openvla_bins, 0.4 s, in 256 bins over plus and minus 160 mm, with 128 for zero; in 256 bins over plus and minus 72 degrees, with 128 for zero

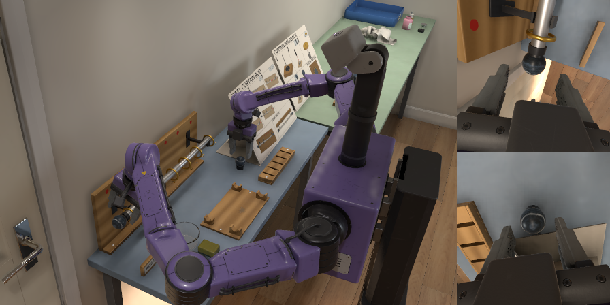R 44 0 1812, -4 84 55, -89 -28 36, 56. L -284 156 1316, -36 67 65, 81 57 -13, 66. Base. Camera 1073, 4 -83 -55

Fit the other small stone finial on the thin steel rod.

128 138 133 128 128 128 151 128 128 128 128 128 128 179 128 128 128
